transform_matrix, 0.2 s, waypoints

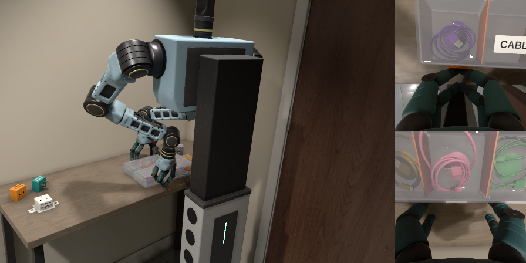R 464 -19 793, 0 0 -100, -13 99 0, 98, tips 19 -58 131, 19 56 131, -19 58 131, -19 -58 131. L 218 25 790, 20 3 -98, 15 -99 0, 0, tips 18 4 129, 19 -5 130, -19 -5 130, -19 4 130. Base. Camera -866 697 1465, 75 -58 -33, -59 -81 8
right matrix: -0.992 -0.127 0.004 0.464 -0.127 0.992 0.004 -0.019 -0.005 0.003 -1.000 0.793; gripper: 0.098; thumb: 0.019 -0.058 0.131; index: 0.019 0.056 0.131; middle: -0.019 0.058 0.131; ring: -0.019 -0.058 0.131
left matrix: 0.968 0.151 0.199 0.218 0.148 -0.989 0.027 0.025 0.201 0.003 -0.980 0.790; gripper: 0.000; thumb: 0.018 0.004 0.129; index: 0.019 -0.005 0.130; middle: -0.019 -0.005 0.130; ring: -0.019 0.004 0.130
base: 0.000 0.000 0.000

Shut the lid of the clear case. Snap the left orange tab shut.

right matrix: -0.989 -0.145 0.003 0.461 -0.145 0.989 0.004 -0.018 -0.003 0.004 -1.000 0.793; gripper: 0.102; index: 0.019 0.060 0.131; middle: -0.019 0.059 0.131
left matrix: 0.967 0.151 0.203 0.223 0.148 -0.989 0.028 0.026 0.205 0.003 -0.979 0.790; thumb: 0.019 -0.022 0.111; index: 0.019 0.034 0.097; middle: -0.019 0.033 0.097; ring: -0.019 -0.035 0.096
